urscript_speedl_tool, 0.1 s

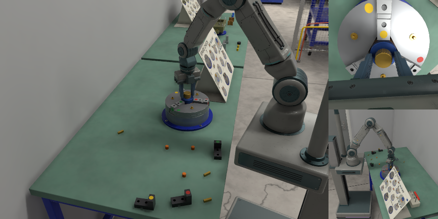R 81 712 1213, 0 100 1, 94 0 33, 44. Base. Camera 1679, -2 55 84, 100 4 0

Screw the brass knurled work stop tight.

speedl(in_tool([0.002, -0.004, 0.001, -0.02, -0.01, -2.02]), a=5)
rq_move(152)
set_base([0.000, 0.000, 0.00])
